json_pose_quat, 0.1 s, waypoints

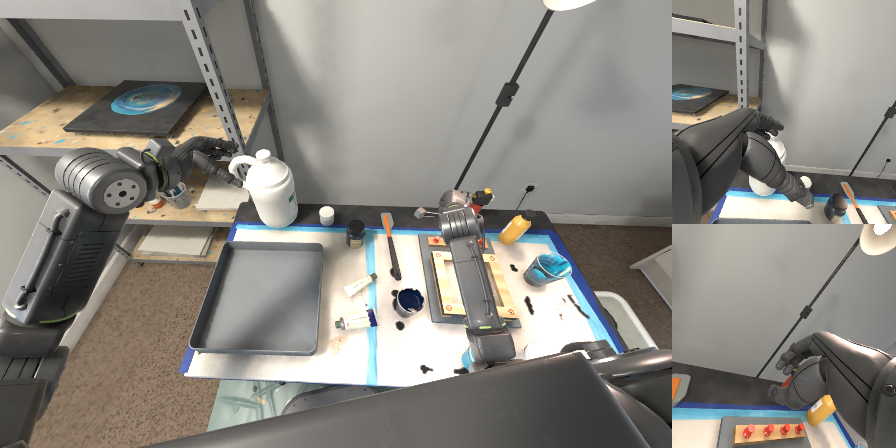R 524 -386 219, 40 -12 -91, 69 -61 39, 22, tips 13 23 104, 19 57 105, 5 57 104, -8 34 55, -18 33 49. L 536 114 438, 16 -76 -63, -99 -12 -11, 81, tips 13 10 103, 18 -89 104, 3 -89 105, -11 -90 102, -24 -88 86. Base. Head -10 53. Camera 120 -8 754, 60 -11 -79, -18 -98 0
{"right": {"position": [0.524, -0.386, 0.219], "rotation": [0.144, 0.883, 0.418, 0.156], "gripper": 0.022, "thumb": [0.013, 0.023, 0.104], "index": [0.019, 0.057, 0.105], "middle": [0.005, 0.057, 0.104], "ring": [-0.008, 0.034, 0.055], "little": [-0.018, 0.033, 0.049]}, "left": {"position": [0.536, 0.114, 0.438], "rotation": [0.247, 0.658, -0.616, 0.355], "gripper": 0.081, "thumb": [0.013, 0.010, 0.103], "index": [0.018, -0.089, 0.104], "middle": [0.003, -0.089, 0.105], "ring": [-0.011, -0.090, 0.102], "little": [-0.024, -0.088, 0.086]}, "base": [0.000, 0.000, 0.000], "head": [-0.181, 0.919]}

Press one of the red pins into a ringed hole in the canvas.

{"right": {"position": [0.494, -0.517, 0.178], "rotation": [0.039, 0.897, 0.438, 0.046], "gripper": 0.030, "thumb": [0.013, 0.018, 0.105], "index": [0.020, 0.060, 0.106], "middle": [0.005, 0.060, 0.105], "ring": [-0.008, 0.034, 0.056], "little": [-0.017, 0.033, 0.050]}, "left": {"position": [0.536, 0.113, 0.438], "rotation": [0.247, 0.658, -0.617, 0.354]}, "base": [0.000, 0.001, 0.001], "head": [-0.170, 0.922]}
